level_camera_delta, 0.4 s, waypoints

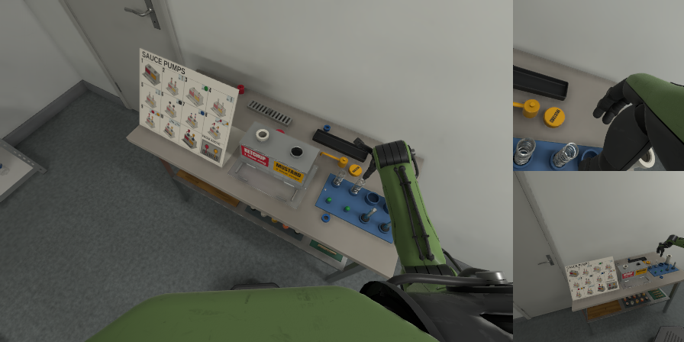R 374 681 397, -7 100 1, 78 5 63, 57, tips 15 11 125, 23 83 126, 6 83 126, -10 40 66. Base. Camera 865, 0 87 50, 100 0 0

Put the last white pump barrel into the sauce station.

R610509440498545492501t500500500i500500500m500500500r500500500 B500500500
